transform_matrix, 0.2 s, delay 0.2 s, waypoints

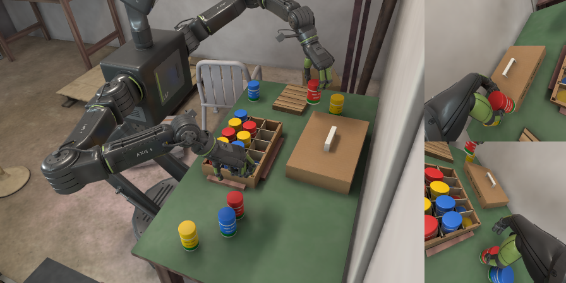R 441 -257 122, 1 1 -100, 82 57 1, 55, tips 15 12 124, 24 82 126, 6 82 125, -10 40 66, -22 39 60. L 561 183 177, 0 0 -100, -84 54 0, 40, tips 15 -18 124, 24 -73 125, 6 -73 125, -10 -43 56, -22 -41 51. Base. Camera 750 -857 821, -39 65 -65, 89 44 -10
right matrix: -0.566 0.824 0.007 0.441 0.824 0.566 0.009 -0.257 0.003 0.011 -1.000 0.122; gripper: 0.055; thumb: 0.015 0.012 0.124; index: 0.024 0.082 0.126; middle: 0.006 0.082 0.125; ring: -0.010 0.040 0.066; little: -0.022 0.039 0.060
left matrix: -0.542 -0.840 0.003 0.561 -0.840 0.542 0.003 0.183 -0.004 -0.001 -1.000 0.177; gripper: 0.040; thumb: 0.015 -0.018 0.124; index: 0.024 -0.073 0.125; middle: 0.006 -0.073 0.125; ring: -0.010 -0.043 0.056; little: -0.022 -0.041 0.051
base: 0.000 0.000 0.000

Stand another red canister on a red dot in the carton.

right matrix: -0.518 0.855 -0.003 0.458 0.855 0.518 0.004 -0.343 0.005 -0.001 -1.000 0.116; gripper: 0.056; little: -0.021 0.039 0.060
left matrix: -0.609 -0.794 0.003 0.516 -0.794 0.608 -0.002 0.098 0.000 -0.003 -1.000 0.177; gripper: 0.025; thumb: 0.016 -0.036 0.120; index: 0.023 -0.064 0.124; middle: 0.006 -0.064 0.123; ring: -0.010 -0.041 0.057; little: -0.021 -0.041 0.051
